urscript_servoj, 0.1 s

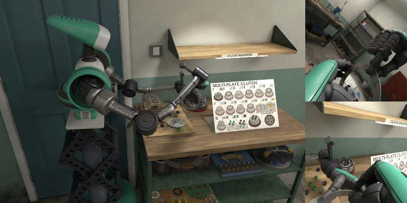R joints 64 33 -35 84 90 -78 -4, 551 -84 288, -19 42 -89, 69 70 18, 0, tips 15 38 124, 17 54 126, 6 45 63, -10 43 55, -22 42 51. L joints 45 8 -30 68 107 -58 12, 539 -96 232, -48 -88 -4, -88 48 -2, 96, tips 15 18 119, 21 -114 120, 4 -109 123, -13 -106 122, -28 -104 102. Torso joints 314. Base. Camera 143 -1204 801, 15 88 -44, 99 -17 0
servoj([1.1184, 0.5804, -0.6142, 1.4630, 1.5647, -1.3571, -0.0641]) # right
rq_move(255) # right
set_thumb([0.015, 0.038, 0.124]) # right
set_index([0.017, 0.054, 0.126]) # right
set_middle([0.006, 0.045, 0.063]) # right
set_ring([-0.010, 0.043, 0.055]) # right
set_little([-0.022, 0.042, 0.051]) # right
servoj([0.7769, 0.1453, -0.5217, 1.1899, 1.8616, -1.0180, 0.2153]) # left
rq_move(0) # left
set_thumb([0.015, 0.018, 0.119]) # left
set_index([0.021, -0.114, 0.120]) # left
set_middle([0.004, -0.109, 0.123]) # left
set_ring([-0.013, -0.106, 0.122]) # left
set_little([-0.028, -0.104, 0.102]) # left
set_torso([0.314])
set_base([0.000, 0.000, 0.0000])

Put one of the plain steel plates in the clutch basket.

servoj([1.1176, 0.5808, -0.6140, 1.4640, 1.5646, -1.3563, -0.0639]) # right
set_thumb([0.016, 0.037, 0.124]) # right
set_index([0.017, 0.057, 0.126]) # right
set_ring([-0.010, 0.044, 0.055]) # right
servoj([0.7776, 0.1462, -0.5219, 1.1907, 1.8614, -1.0181, 0.2174]) # left
set_thumb([0.014, 0.015, 0.120]) # left
set_index([0.020, -0.105, 0.123]) # left
set_middle([0.004, -0.107, 0.123]) # left
set_ring([-0.012, -0.104, 0.123]) # left
set_base([0.000, 0.000, 0.0001])
